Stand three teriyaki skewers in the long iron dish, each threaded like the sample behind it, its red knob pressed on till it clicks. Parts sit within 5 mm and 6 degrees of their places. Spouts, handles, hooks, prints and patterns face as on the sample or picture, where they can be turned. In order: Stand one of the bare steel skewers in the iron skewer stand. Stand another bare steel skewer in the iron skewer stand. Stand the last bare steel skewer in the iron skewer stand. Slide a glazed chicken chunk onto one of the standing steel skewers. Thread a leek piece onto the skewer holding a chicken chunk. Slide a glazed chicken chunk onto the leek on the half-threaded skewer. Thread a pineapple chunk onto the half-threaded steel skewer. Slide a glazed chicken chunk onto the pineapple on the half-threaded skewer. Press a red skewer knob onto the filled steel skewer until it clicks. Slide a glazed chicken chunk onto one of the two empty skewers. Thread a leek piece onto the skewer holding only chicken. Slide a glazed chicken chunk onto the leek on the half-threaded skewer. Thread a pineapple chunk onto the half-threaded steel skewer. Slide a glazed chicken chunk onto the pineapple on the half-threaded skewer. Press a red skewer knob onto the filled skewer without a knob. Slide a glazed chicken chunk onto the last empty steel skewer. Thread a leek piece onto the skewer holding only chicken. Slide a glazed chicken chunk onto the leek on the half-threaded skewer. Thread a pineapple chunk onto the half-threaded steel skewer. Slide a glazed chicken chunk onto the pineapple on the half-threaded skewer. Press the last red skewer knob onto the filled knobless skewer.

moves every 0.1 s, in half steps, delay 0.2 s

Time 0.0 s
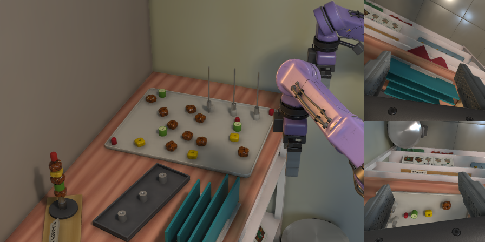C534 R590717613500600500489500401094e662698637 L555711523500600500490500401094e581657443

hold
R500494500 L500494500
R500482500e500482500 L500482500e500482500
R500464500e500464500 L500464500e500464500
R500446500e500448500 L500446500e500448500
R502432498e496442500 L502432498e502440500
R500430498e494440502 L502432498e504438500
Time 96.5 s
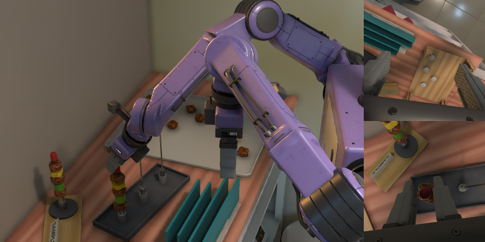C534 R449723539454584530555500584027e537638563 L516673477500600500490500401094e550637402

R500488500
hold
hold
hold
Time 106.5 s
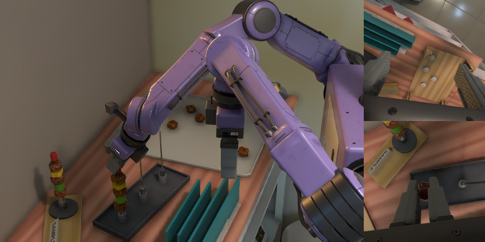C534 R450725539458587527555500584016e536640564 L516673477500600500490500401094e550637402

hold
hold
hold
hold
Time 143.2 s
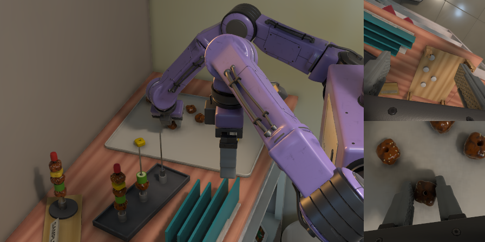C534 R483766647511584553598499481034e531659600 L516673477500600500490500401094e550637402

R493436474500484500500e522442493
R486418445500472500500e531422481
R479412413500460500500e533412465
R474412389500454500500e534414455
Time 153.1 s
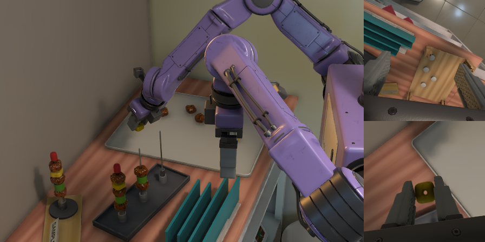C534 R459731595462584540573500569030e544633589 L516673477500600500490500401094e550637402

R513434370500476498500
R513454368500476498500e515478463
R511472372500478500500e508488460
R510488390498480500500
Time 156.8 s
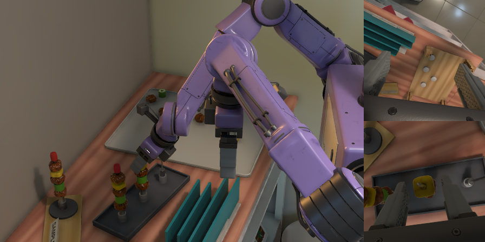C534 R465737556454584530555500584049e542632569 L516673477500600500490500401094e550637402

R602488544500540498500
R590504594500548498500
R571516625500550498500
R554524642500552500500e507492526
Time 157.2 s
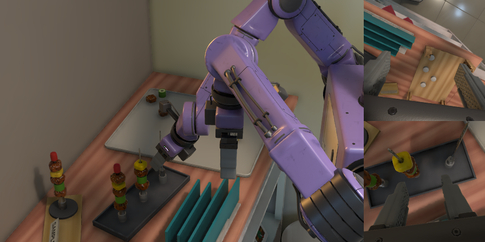C534 R480734557459584536567500574049e549626564 L517673476500600500490500401094e550637402

R544526648500552500500e497500534
R540526650500552500500
R536528650500550498500
R534528649500550498500
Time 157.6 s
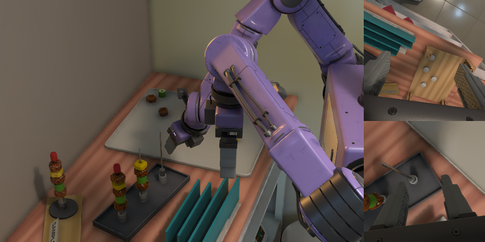C534 R489737578471584546585501553049e552623567 L516673477500600500490500401094e550637402

R532530649500550500500
R530530649502552500500
R530530647502550500500e474530559
R528528645502550500500e473534569
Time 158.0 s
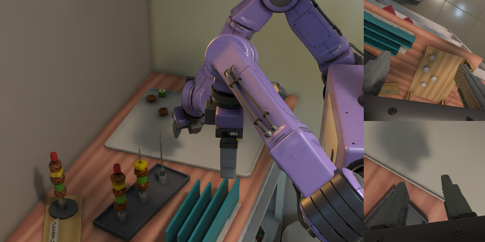C534 R494742602484584551596500528049e549625574 L516673477500600500490500401094e550637402

R530530645502550500500
R530532645500550500500
R530534645500550500500
R529536639500548500500
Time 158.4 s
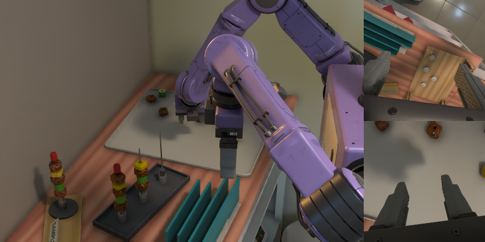C534 R498747625499584554600500501049e545630584 L516673477500600500490500401094e550637402

R527540629502546500500
R524544605502540500500
R519546575502532500500
R512534543
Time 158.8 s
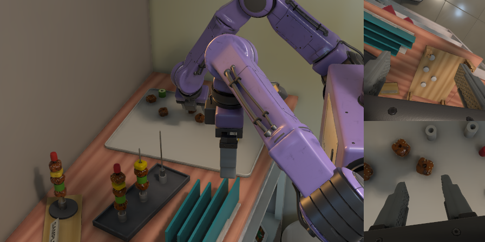C534 R503753646514584552597500475049e542638596 L516673477500600500490500401094e550637402

hold
R502506506
hold
R500500500500500500500
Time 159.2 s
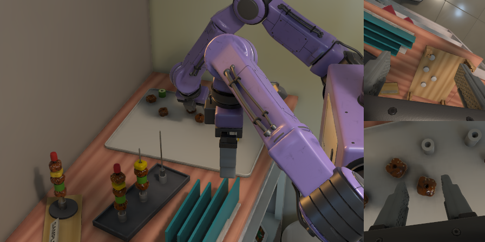C534 R504758654519584551593500464049e539645602 L516673477500600500490500401094e550637402

hold
hold
R504520504
R506538508
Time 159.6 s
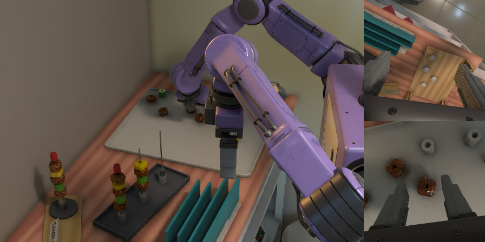C534 R505758654519584551593500464049e539645602 L516673477500600500490500401094e550637402

R508548512
R505546514e489534516
R504532510e494524512
hold
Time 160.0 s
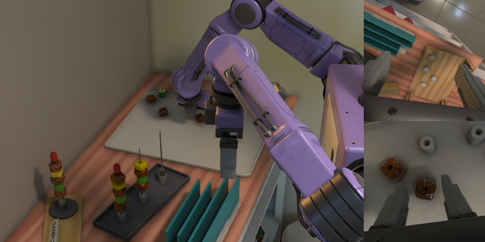C534 R505764655520584551593500464049e537650603 L516673477500600500490500401094e550637402

hold
hold
hold
hold
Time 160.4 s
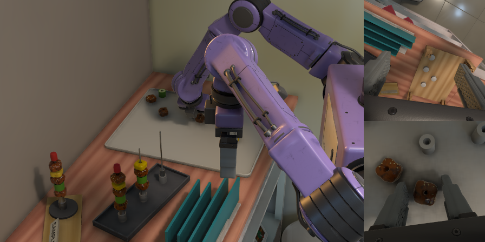C534 R506766656519584551593500464049e537652604 L516673477500600500490500401094e550637402

R502500500500500500482
hold
hold
R500500500
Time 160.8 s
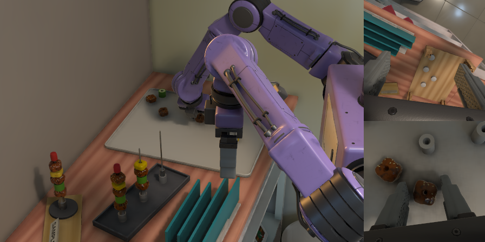C534 R506766656519584551593500464035e537652604 L516673477500600500490500401094e550637402

R500496500
R498482500500500500496
R498462496500496500500
R491438480500486500500
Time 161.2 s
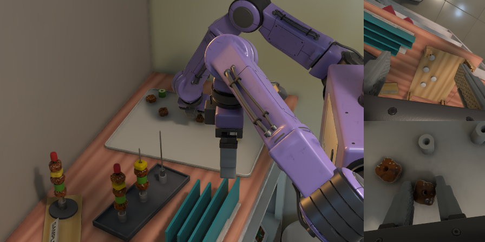C534 R506766656519584551593500464033e537651604 L516673477500600500490500401094e550637402

R482420457500474500500
R469412431500464500500
R460410410500458500500
R454414396500454498500e538428449
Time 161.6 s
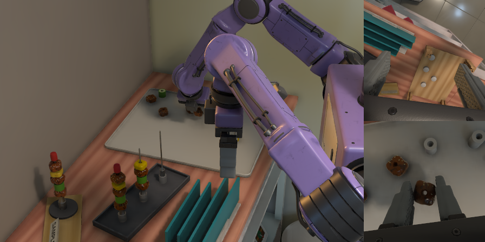C534 R504757652515584552596500472033e540645602 L516673477500600500490500401094e550637402

R450418390500452498500e540436452
R448424386500452498500e542442456
R449426384500452500500e542450458
R449428382500452500500e541454464
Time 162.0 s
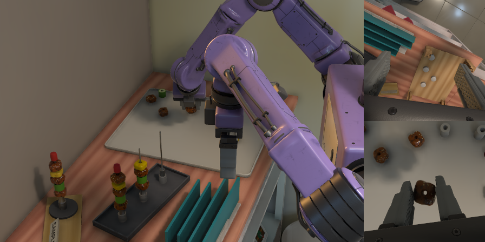C534 R496742634500584555600500500033e547631592 L516673477500600500490500401094e550637402

R449428380500452500500
R447430380500452500500
R445432378500452500500
R445436376498452500500
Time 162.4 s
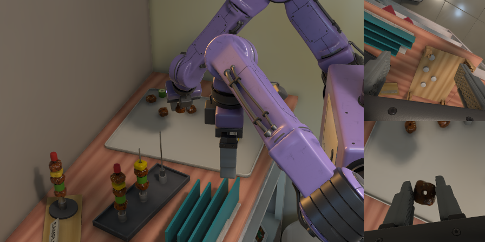C534 R488732618487584553597500523033e552625587 L516673477500600500490500401094e550637402

R445440374498452500500
R443448370498452500500
R443456368500452500500e501498486
R441468364500450500500
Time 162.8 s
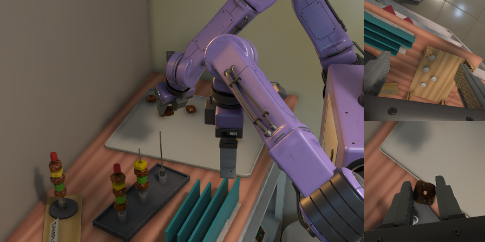C534 R479721596473584547586500550033e557621582 L516673477500600500490500401094e550637402

R441482364500450500500
R441496366498452500500
R445506374498456500500
R454512394498462502500
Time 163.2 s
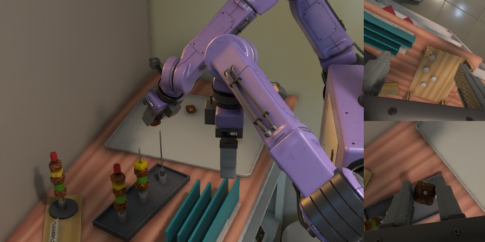C534 R469717574461584539570499572033e554622579 L516673477500600500490500401094e550637402

R465512417500470502500
R480508449
R491506474
R496502490498496500500
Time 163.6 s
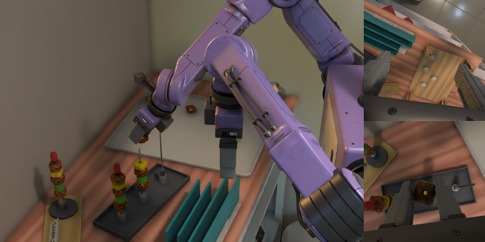C534 R463718559455584531556500583033e549625575 L516673477500600500490500401094e550637402

hold
hold
hold
R500508500
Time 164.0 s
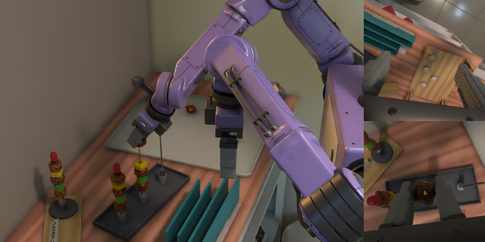C534 R463719558454584530555500584033e549626575 L516673477500600500490500401094e550637402

R500516500
R500524502
R500530502
R500544502e480516491
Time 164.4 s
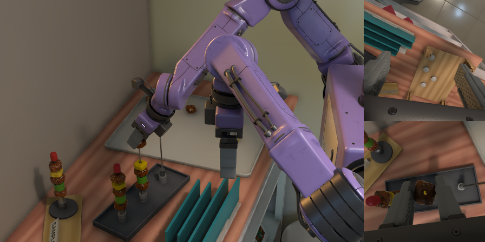C534 R463720558455584530555500584033e549626575 L516673477500600500490500401094e550637402

R500556500e477520485
R500564500e473524481
R500564500e475524479
R500548500e481518485
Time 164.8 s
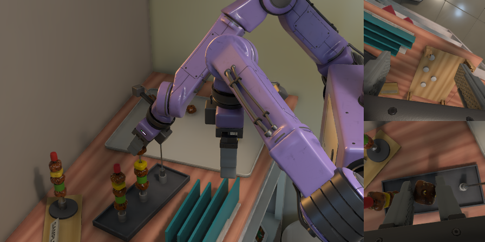C534 R462726558454584530555500584033e546628573 L517673477500600500490500401094e550637402

Re488512492
hold
hold
hold
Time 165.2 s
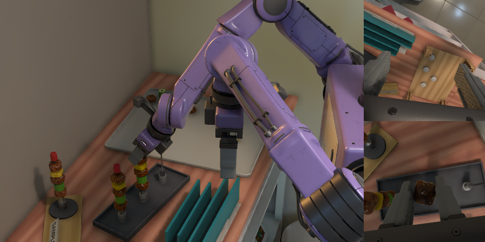C534 R462733558454584530555500584033e543631570 L516673477500600500490500401094e550637402

hold
R500506502500500500519
hold
hold
hold
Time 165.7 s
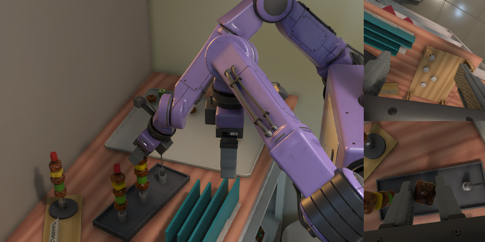C534 R462733558454584530555500584033e543631570 L517673477500600500490500401094e550637402

hold
hold
R502498498
R514492491
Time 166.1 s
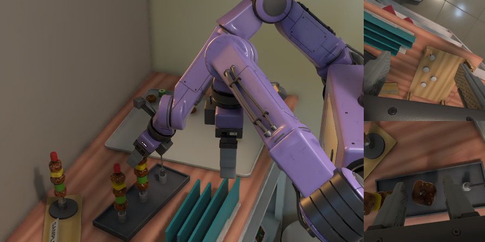C534 R462734558454584530555500584052e543631570 L516673477500600500490500401094e550637402

R529484483
R553474474500508500500
R575464471500516500500
R594464492500528498500
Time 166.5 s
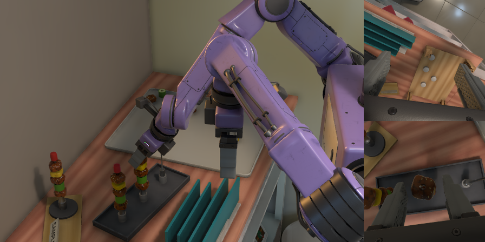C534 R466732556454584530555501583052e545629569 L516673477500600500490500401094e550637402

R605468524500538498500
R602478564500544498500e560460500
R595488590500548500500e554466510
R586498607500550500500
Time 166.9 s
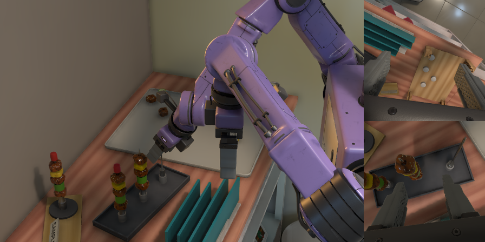C534 R481727558460584537569500573052e555621565 L516673476500600500490500401094e550637402

R580506615500552500500
R575514617500552498500
R571518617502552498500
R569526617502550498500
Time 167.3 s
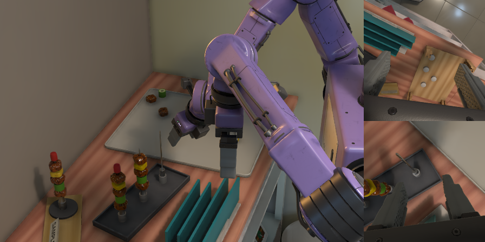C534 R492727572470584545584501555052e561618567 L516673477500600500490500401094e550637402

R567528619502550500500
R565532619500550500500
R565536619500550500500e481508525
R563538617500550500500
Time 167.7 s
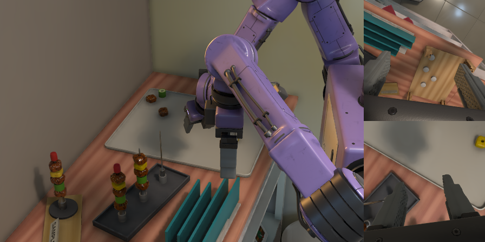C534 R503731591483584552595500530052e562617569 L516673477500600500490500401094e550637402

R562540615500550498500
R560542614500550500500
R560544614502550500500
R560544614502550500500
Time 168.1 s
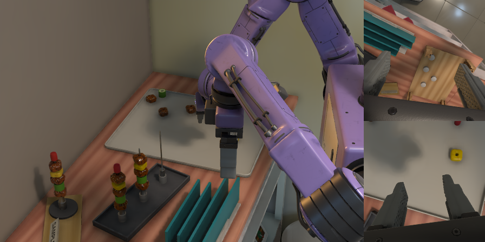C534 R514737611500584554600500500052e557620575 L516673477500600500490500401094e550637402

R560544614502550500500
R560546612500550500500
R560548612500550500500e467542575
R558552608500548500500e471548581
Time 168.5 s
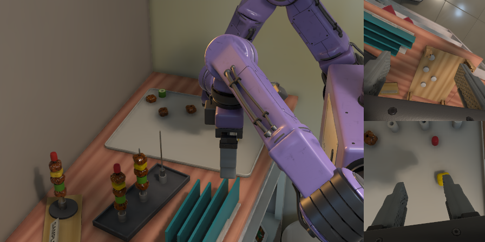C534 R523745629515584552596500473052e551625582 L516673477500600500490500401094e550637402

R556554602502546500500e473552581
R547556584502540500500e473554567
R536554561502534500500
R521540535
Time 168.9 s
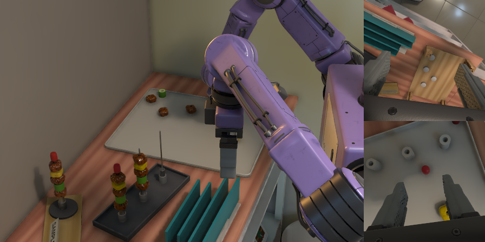C534 R531752644526584547587500451052e548630592 L516673477500600500490500401094e550637402

R511522514500512500500
hold
hold
hold
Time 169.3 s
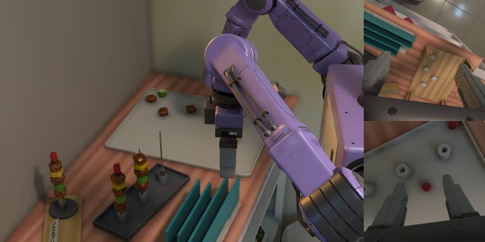C534 R535758650532584544581500441052e544637599 L516673477500600500490500401094e550637402

hold
R502520506500500500478
R504538508
R508548512
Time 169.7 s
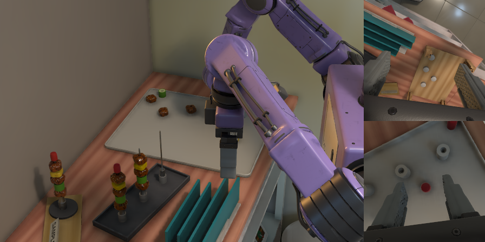C534 R535758650532584544581500441052e544637599 L516673477500600500490500401094e550637402

R508546510
R506532508
hold
hold
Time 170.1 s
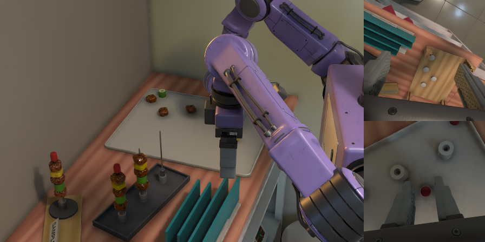C534 R536766652532584544580500441030e540643600 L516673477500600500490500401094e550637402

hold
hold
hold
R500500500500500500470
hold
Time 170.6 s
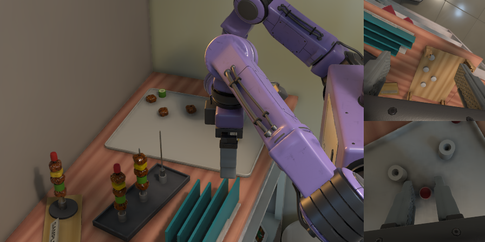C534 R536766652532584544581500441030e540644601 L516673477500600500490500401094e550637402

hold
hold
R500490500500498500500
R500472498
R491450486500488500500
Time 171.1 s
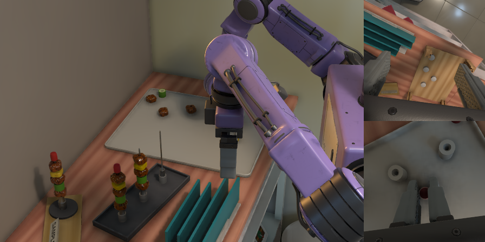C534 R536766652532584544581500441016e540644601 L516673477500600500490500401094e550637402

R475430463500476500500
R460422436500464498500
R445424414500456498500
R438432399500452498500
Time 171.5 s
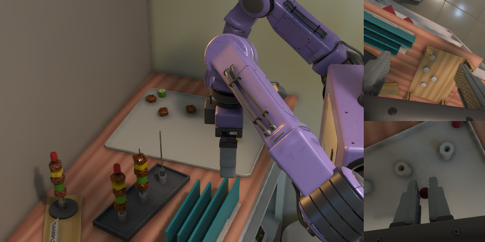C534 R533757648527584547586500450016e544635595 L516673477500600500490500401094e550637402

R432438393500450500500e535446425
R430444389500448500500e539452433
R428446387500448500500
R428448387500448500500
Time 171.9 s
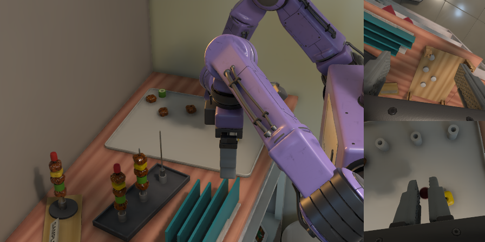C534 R523747631514584553597500474016e549626583 L516673477500600500490500401094e550637402

R428448385500448500500
R429450383500448500500
R427452383500448500500
R427452383498448500500
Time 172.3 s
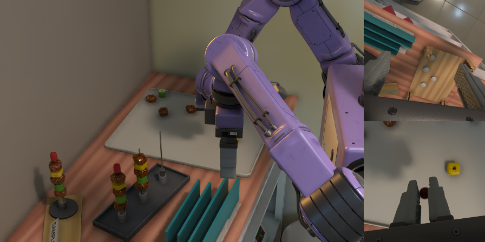C534 R513739616500584555600500499016e554622576 L516673477500600500490500401094e550637402

R424452385498448500500e526484493
R424452385498448500500e520488499
R422452385498448500500e512494500
R420454385500448500500e504498500
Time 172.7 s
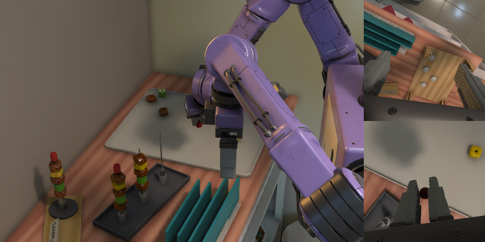C534 R501732597485584553596500527016e559619571 L516673477500600500490500401094e550637402

R418454385500448500500
R416456387500448500500
R412458390498448502500
R404466400498450502500
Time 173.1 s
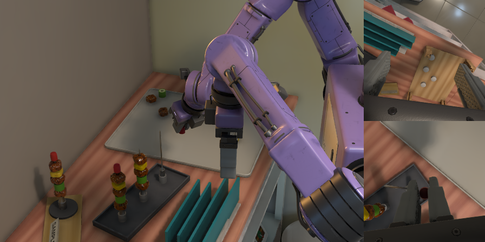C534 R489724579472584547585499553016e560618571 L516673477500600500490500401094e550637402

R395476412498450502500
R395486430498454500500
R406494452500462500500
R429498471500472502500
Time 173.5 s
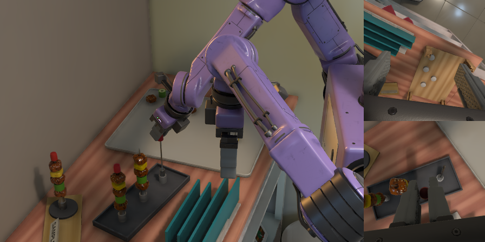C534 R474719563460584537567499574016e556620572 L516673477500600500490500401094e550637402

R458502488500484502500
hold
hold
hold
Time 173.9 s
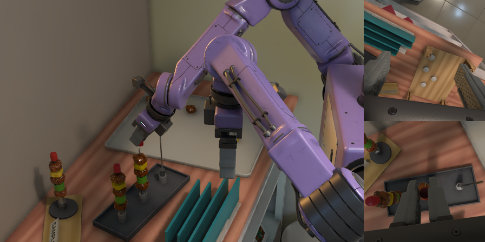C534 R463719558455584530555500583016e549625574 L516673477500600500490500401094e550637402

R500500500
hold
R500504500
R500512500
R500520500
